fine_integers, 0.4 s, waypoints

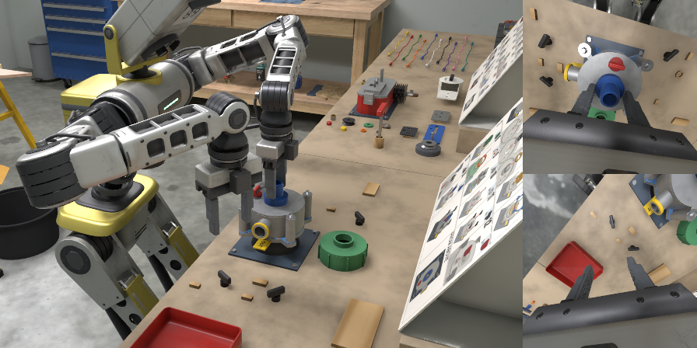R 354 -278 192, 0 0 -100, 58 81 0, 60. L 375 -49 149, 0 0 -100, 10 100 0, 50. Base. Camera 665 -1103 728, -26 85 -45, 96 29 0
35365,-27828,19198,9632,29893,-23,5982,37510,-4851,14888,1538,31330,47,5026,0,0,0

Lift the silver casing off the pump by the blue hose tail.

35363,-27820,19168,9660,29869,-13,5982,37565,-4819,14661,1539,31336,36,5026,-17,0,0
